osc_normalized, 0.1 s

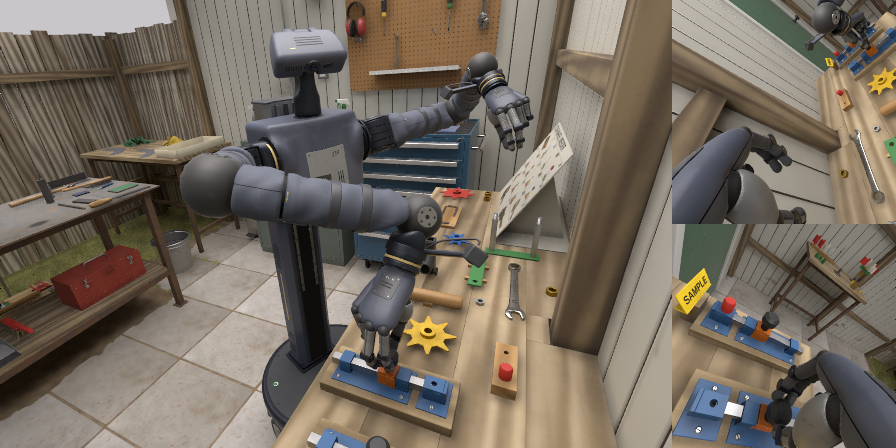R 564 -236 83, 0 0 -100, 16 -99 0, 21, tips 7 27 124, 24 62 126, 6 64 125, -10 43 56, -22 42 51. L 462 281 302, 38 5 -92, -66 71 -23, 47, tips 15 -16 124, 24 -78 126, 7 -78 125, -10 -40 66, -21 -39 59. Base. Camera 850 -530 508, -73 54 -42, 62 78 -8

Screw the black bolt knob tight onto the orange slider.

[-0.003, -0.002, 0.001, -0.005, 0.000, -0.323, 0.91, 0.007, 0.002, -0.002, 0.002, 0.007, 0.000, 0.000, 0.000, 0.000, 0.000, 0.000, 0.000, 0.000, 0.000, 0.000, 0.000, 0.000, 0.000, 0.000, 0.000, 0.000, 0.01, 0.000, 0.000, 0.000, 0.000, 0.000, 0.000, 0.000, 0.000, 0.000, 0.000, 0.000, 0.000, 0.000, 0.000, 0.000, 0.000, 0.000, 0.000]
